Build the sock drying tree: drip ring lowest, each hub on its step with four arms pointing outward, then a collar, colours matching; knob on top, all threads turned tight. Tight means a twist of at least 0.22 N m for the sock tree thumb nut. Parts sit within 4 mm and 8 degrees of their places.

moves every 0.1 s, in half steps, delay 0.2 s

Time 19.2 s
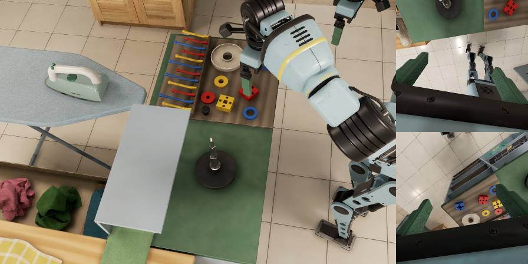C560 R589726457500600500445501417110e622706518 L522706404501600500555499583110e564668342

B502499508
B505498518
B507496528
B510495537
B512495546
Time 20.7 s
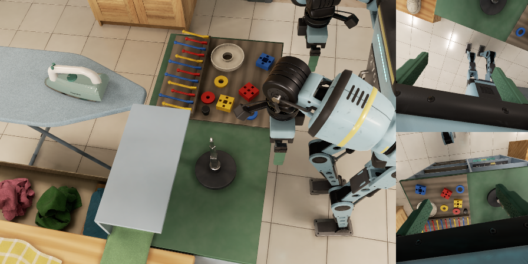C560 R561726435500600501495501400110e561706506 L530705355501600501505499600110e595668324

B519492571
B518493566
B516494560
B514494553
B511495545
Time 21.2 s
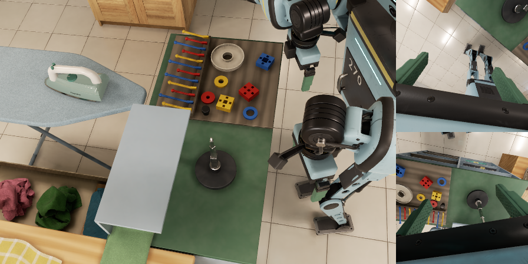C560 R551726419500600501522501403110e532706487 L543705334501600501478499598110e615668321

B509496536
B507497527
B504498517
B502499507
hold
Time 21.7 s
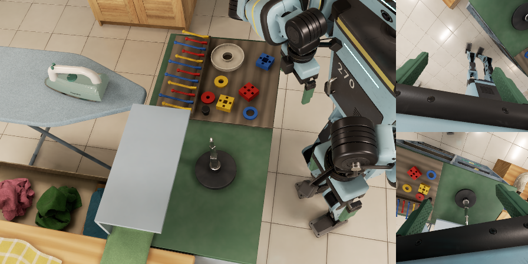C560 R548726409500600501537501407110e517706471 L553705324501600501464499593110e628668322

hold
hold
hold
E499501
E485508
E457522
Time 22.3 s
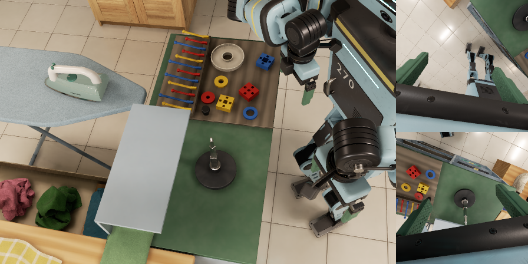C560 R548726409499600500537501407110e517706471 L553705324501600501464500593110e628668322

E423538
E394553
E378561
E378561
E395553
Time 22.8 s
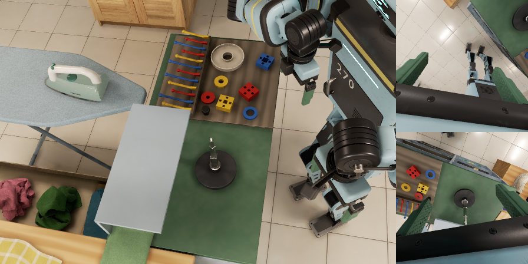C560 R548726409499600500537501407110e517706471 L553705324501600501464500593110e628668322

E427537
hold
hold
hold
hold
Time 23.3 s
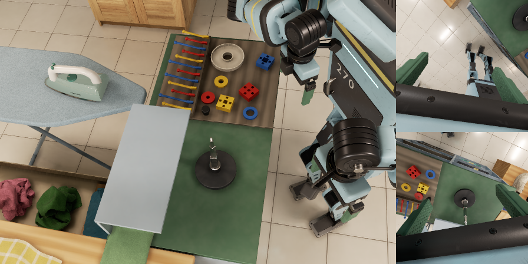C560 R548725409499600500537501407110e517706471 L553705324501600501464500593110e628668322

hold
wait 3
R504502499499498498500
R510506499500496494500e499498504
R518508499501496489500e500494506
R526510497500494485500e500494508
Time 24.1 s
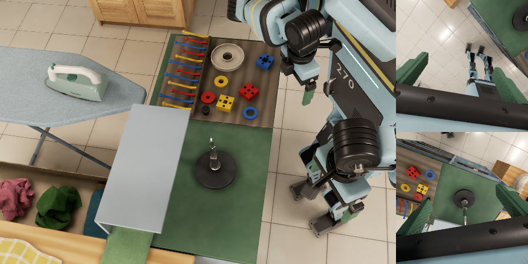C560 R549726409501600500538500407110e517706471 L553705324501600501464500593110e628668322

R534514497499492480500e499494513
R541516497499492473500e500494515
R547514497498492469500e498494515
R553510498497492466500e499490519
R557510497498496461500e499492519
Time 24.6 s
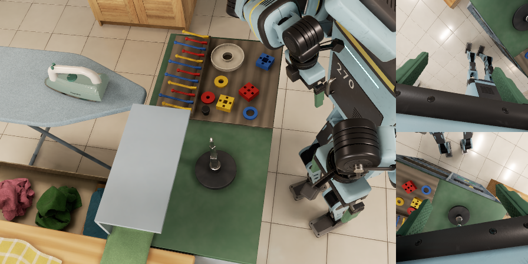C560 R558729409519598501543492410110e517704474 L553705324501600501464500593110e628668322

R558502492495500458500e500490523
R559498488494504454500e501490525
R555490483492510450500e501488527
R549482474490518449500e500488529
R537476467490526449500e500490529
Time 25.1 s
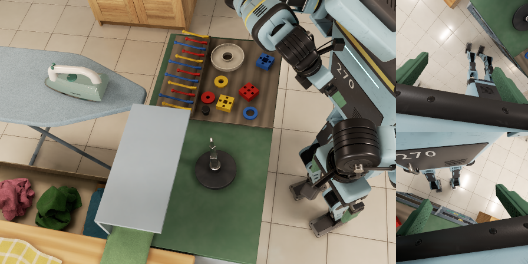C560 R575730406559581496534471411110e517700480 L553705324501600501464500593110e628668322

R524472458490532449500e500490531
R506468448489540451500e503490532
R483472440490548455500e503492532
R459476435491554459500e505490532
R436484435494560462500e505490534
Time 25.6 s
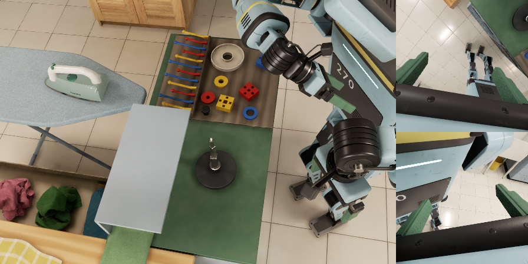C560 R580724395582549469492457410110e517698487 L553705324501600501464500593110e628668322

R416496438497564468500e503492534
R398508447501568473500e505492534
R383522460506568478500e505492534
R373532475510568483500e507492533
R369548491515566486500e505496532
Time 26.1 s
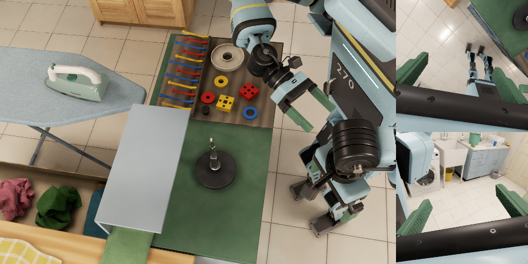C560 R559722379560525424432466435110e518696496 L553705324501600501464500593110e628668322

R374554508517564487500e507496531
R380564523520560488500e508494529
R389564535523554492500
R402566544525548491500
R418564550523542492500
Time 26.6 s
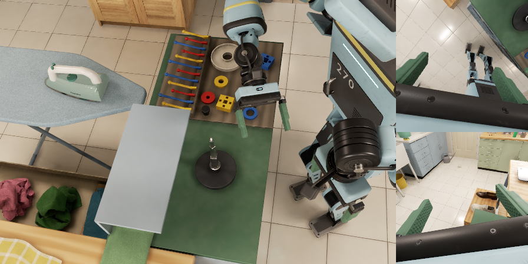C560 R524737380512533407403483482110e520694504 L553705324501600501464500593110e628668322

R433556550521536494500e503500520
R445548548521530494500e502502516
R460542542517524495500e505496509
R472528533513518496500e506494507
R482522524510512497500e503498503
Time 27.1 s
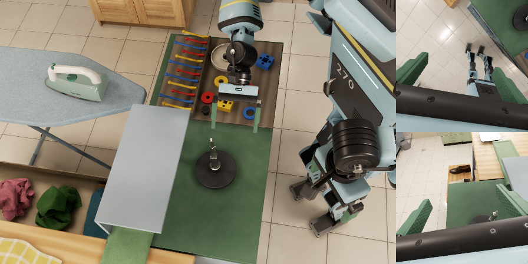C560 R505752393483552416401491514110e521694510 L553705324501600501464500593110e628668322

R491514513506506498500
hold
hold
hold
R492518502507518496460
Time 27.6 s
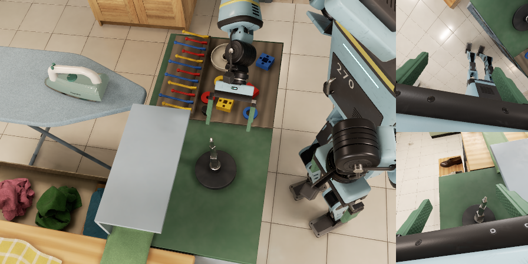C560 R501756397478557421403491521110e522693511 L553705324501600501464500593110e628668322

R485538506514538492460
R484546509517548487460
R484544509516554483460
R486544508517558479462
R486546510515558479500
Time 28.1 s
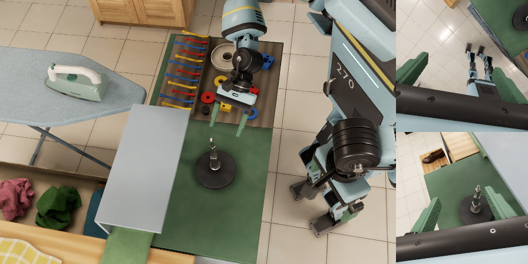C560 R498765399460569439414495551062e519697504 L553705324501600501464500593110e628668322

R485548506512548482500
R482552503508536485500
R481544497504520491500
R483532490
R490516492
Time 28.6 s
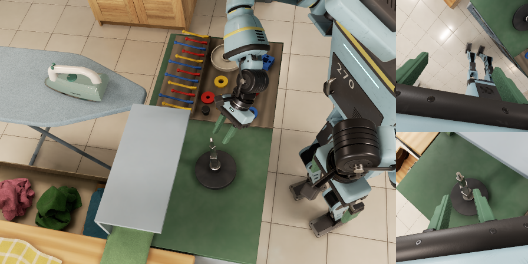C560 R494777400452580464440500580038e517699491 L553705324501600501464500593110e628668322

hold
hold
R493512496
R485528490501498502500
R480536487e494518477
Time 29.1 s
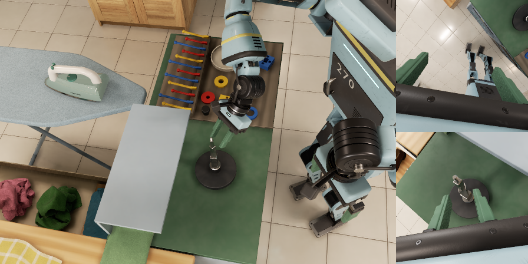C560 R492780399452580464440501580038e516702488 L553705324501600501464500593110e628668322

R479534485501498502500e496518476
R484528488
R489518491
R493512496
hold
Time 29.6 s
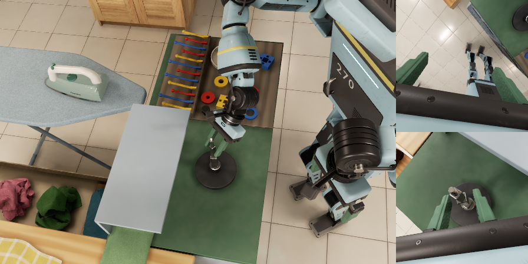C560 R487789395452580464439499579038e514707483 L553705324501600501464500593110e628668322

hold
R500500500500500500462
hold
R500500500
hold
hold
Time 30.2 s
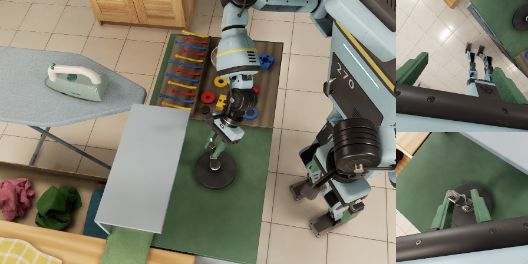C560 R486790395452580464439499579024e514708483 L553705324501600501464500593110e628668322

hold
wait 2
R502486499
R507474502
R525468510
R548462516
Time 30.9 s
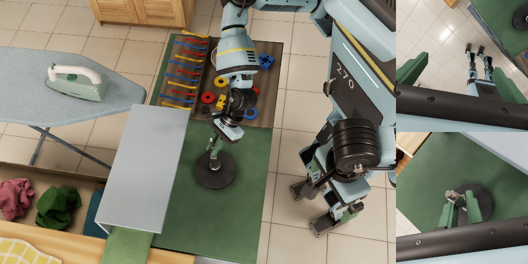C560 R486790395452580463439500579015e514708483 L553705324501600501464500593110e628668322

R562468522
R567468525
R554484522
R537500515
R519512507
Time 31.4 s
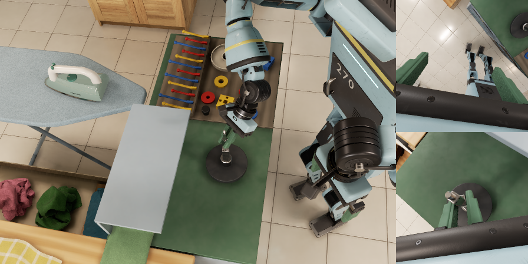C560 R498786400452580464439499579015e515704487 L553705324500600501464500593110e628668322

R509510504
R504498501
hold
hold
hold
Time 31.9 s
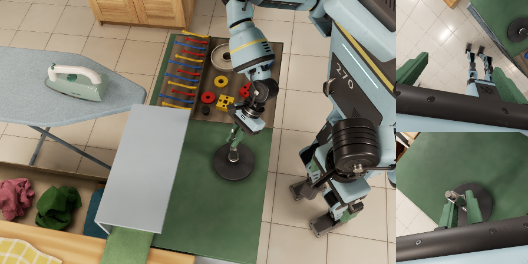C560 R503790402452580464439500579015e514706487 L553705324501600501464500593110e628668322

R500500500500500500523
hold
R505506503502500499500
R503508503
hold
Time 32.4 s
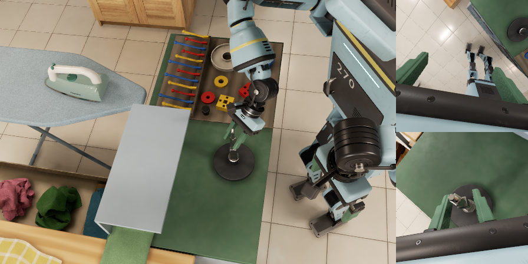C560 R503789402452580464439500579038e514706487 L553705324501600501464500593110e628668322

hold
hold
hold
hold
hold
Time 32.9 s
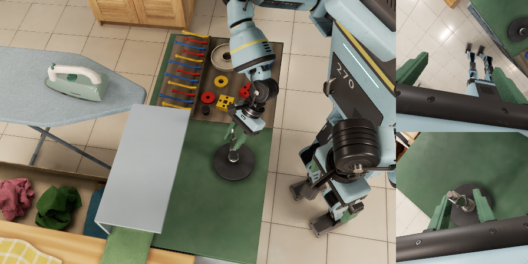C560 R503790402452580464439499579038e514706487 L553705324501600501464500593110e628668322

R510482508
R521464517
R526454534498502501500e513462534
R526460555498508501500
R511486586500528500500
R494516612499550502532
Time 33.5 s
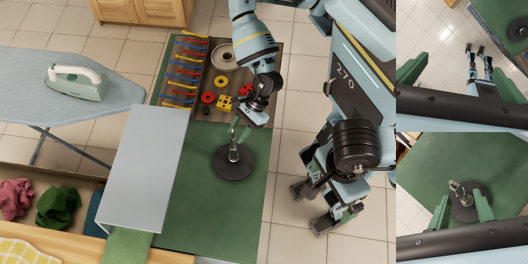C560 R507782408451579464440500580038e517700494 L553705324501600501464500593110e628668322

R486532622499562504500
R486534622499570504500
R486532616500574506500e490542524
R488530613502576506500e487550522
R491530610504576505500
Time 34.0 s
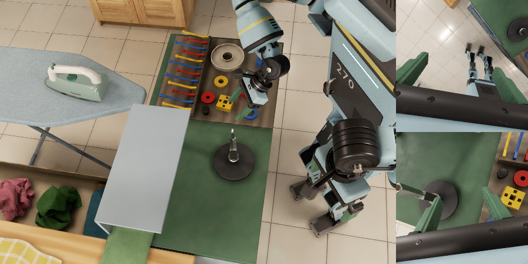C560 R506787438437577492488500599070e515707505 L553705324501600501464500593110e628668322

R494532605504576505500
R493524602504574505500
R497526602505574505500
R499528602505574505500
R501528599505574505500e508526535
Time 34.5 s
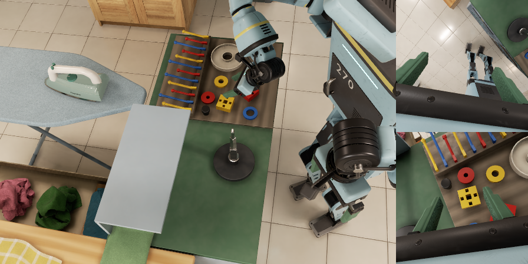C560 R503795467444574537555500584070e514717512 L553705324501600501464500593110e628668322

R502526599505574503500e512522542
R503526601505574503500e516524550
R506532604506574500500e517528555
R504530605507572502500
R504530605506566500500
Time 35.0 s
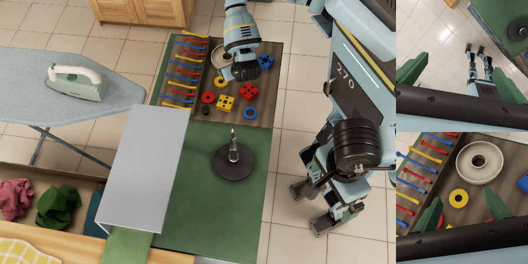C560 R504803495480570568596500528070e517724525 L553705324501600501464500593110e628668322

R502528599504558501500
R501526585504546501500
R500526568502534499500
R500528544502518499500
R500530521500506500500e499508498
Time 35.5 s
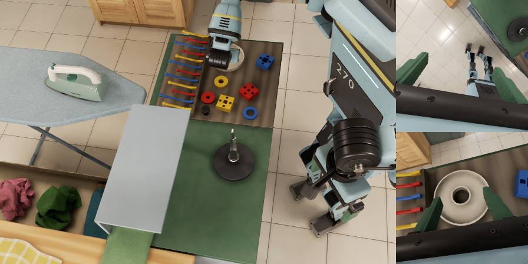C560 R504810519517567572597500476070e523730537 L553705324501600501464500593110e628668322

R498518507
hold
hold
hold
R498514501502500501500e498514499
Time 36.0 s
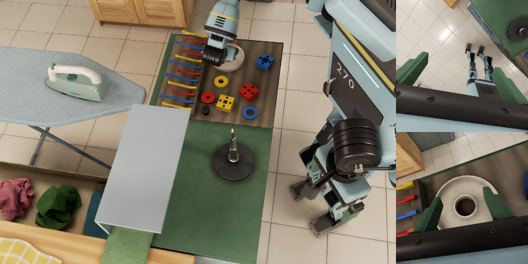C560 R504815525524567570595500468070e524732538 L553705324501600501464500593110e628668322

R498530501e496528495
R498538501e495528491
R498534499
R500532500
R500524500
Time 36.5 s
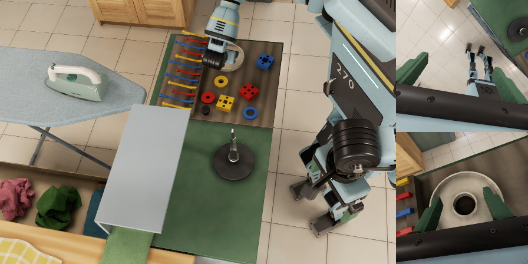C560 R503821525524566571595501468070e523737536 L553705324501600501464500593110e628668322

R500512500
hold
hold
R501502502500500500460
R500502500500500500460
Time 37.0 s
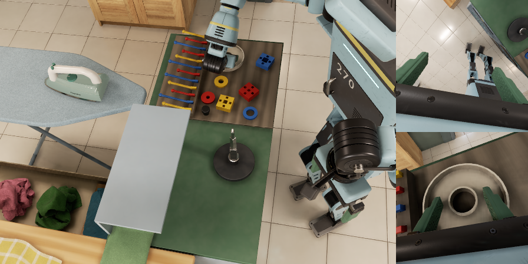C560 R504825525524566571595500468070e523739535 L553705324501600501464500593110e628668322

R500502500500500500460
R500502500498500501460
R501502502498500501490
R501502502498500501490
R501502502500500500490
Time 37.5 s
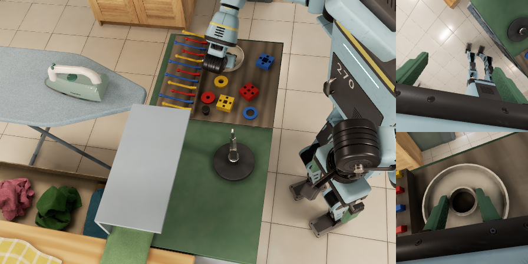C560 R504825525524566571595501468046e523739535 L553705324501600501464500593110e628668322

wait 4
R502478499
R503454495500502500500
R513440472500512500500
R526438443500522500500
R539438417500538500500e483480476
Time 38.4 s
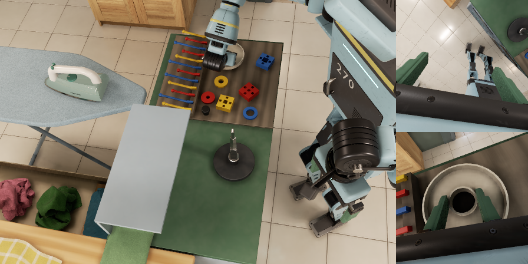C560 R504821525524566571595501468046e524736537 L553705324501600501464500593110e628668322

R548440397502554499500e478482467
R552440388501564498500e481488468
R551438384499572498500e487488477
R549440383500576500500e494488485
R540442383500578500500e498486492
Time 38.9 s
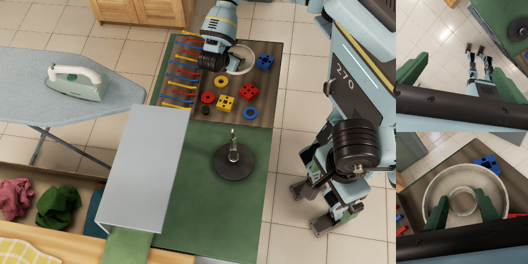C560 R515804502549566557575501434046e520732532 L553705324501600501464500593110e628668322

R530442384498580499500e500486500
R520444385498580499500e504486505
R510444385499580498500e505486509
R499440384498580501500e507482511
R489444385498578501500e507484511
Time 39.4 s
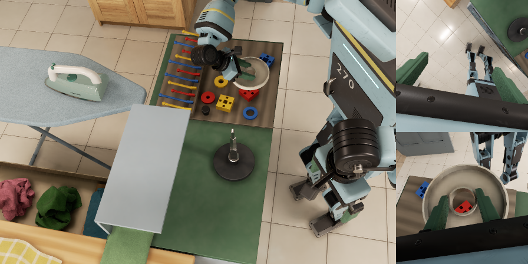C560 R525788471574566511513501401046e520728530 L553705324501600501464500593110e628668322

R478440384498578501500e507478509
R468442384498580499500e505476503
R460442385498580499500e501472496
R452438385498578501500e498462484
R448442386500572500500e493456469
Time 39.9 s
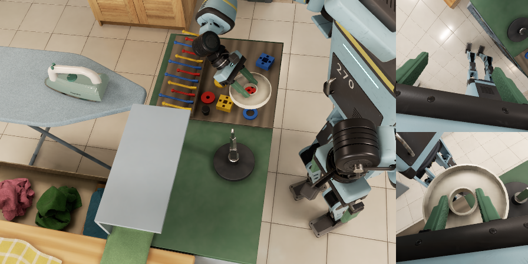C560 R522773440562567458443502418046e521722532 L553705324501600501464500593110e628668322

R447446390498562501500e490452455
R452460401498554501500e489450445
R461492419498542501500e489460447
R468508438499530502500e491474453
R480526466499518502500e493492469
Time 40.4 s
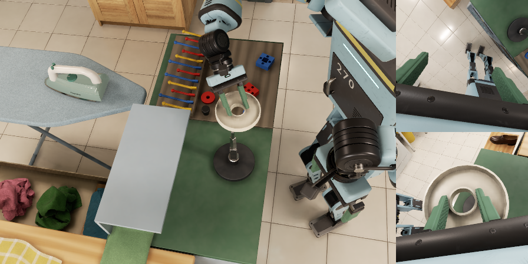C560 R508758408524567429405502469046e518708519 L553705324501600501464500593110e628668322

R490532488
R498522499
R498508501500502500500
hold
R500498500
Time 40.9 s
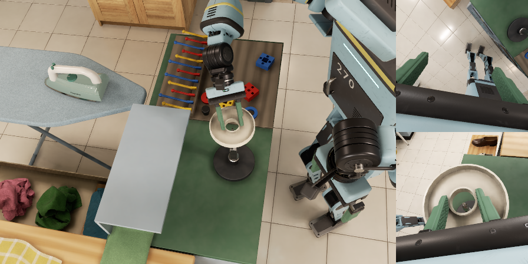C560 R505764402516566427402501480046e517708514 L553705324501600501464500593110e628668322

R500504500
R502520499
R504542499499500498500
R502562499
R500576500
